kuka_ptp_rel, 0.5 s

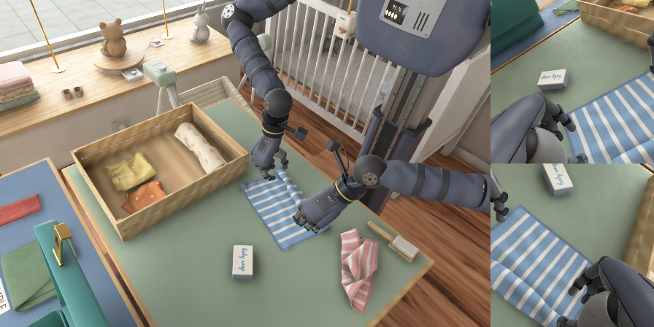R joints 41 40 -86 109 37 -70 85, 350 -102 876, -46 17 -88, 88 -8 -47, 18, tips 15 24 124, 15 70 125, 7 44 74, -10 41 66, -22 39 60. L joints 16 33 -60 106 14 -56 57, 399 57 871, -16 -21 -96, -97 21 11, 20, tips 15 -23 124, 15 -71 126, 6 -43 74, -10 -40 66, -21 -39 59. Torso joints 878. Base. Camera 872 328 1604, -46 -51 -72, -76 65 3

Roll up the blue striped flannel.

R: PTP_REL {A1 -2.43, A2 1.14, A3 -1.67, A4 1.94, A5 -22.17, A6 1.61, A7 8.37}
L: PTP_REL {A1 1.48, A2 -2.40, A3 0.98, A4 -4.58, A5 -1.95, A6 4.28, A7 -0.68}
L: GRIP(19.7)
